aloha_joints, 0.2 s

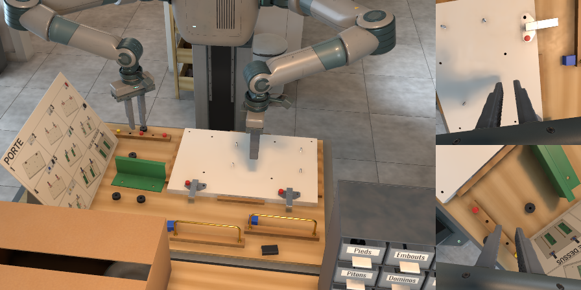R joints 99 46 -112 133 -97 75 46, 443 -207 905, 1 -1 -100, 66 -75 1, 27. L joints 99 38 -107 110 -88 77 -19, 567 181 932, 0 0 -100, 100 0 0, 21. Torso joints 709. Base. Camera 1726 241 1935, -76 -11 -65, -14 99 -1
[1.720, 0.670, -1.865, 1.923, -1.529, 1.338, -0.335, 0.17, 1.722, 0.800, -1.959, 2.329, -1.701, 1.304, 0.800, 0.21, 0.709, 0.000, 0.000, 0.000]

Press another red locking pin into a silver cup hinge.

[1.718, 0.667, -1.866, 1.922, -1.532, 1.337, -0.333, 0.17, 1.650, 0.815, -2.012, 2.405, -1.823, 1.280, 1.072, 0.21, 0.710, 0.000, 0.000, 0.000]
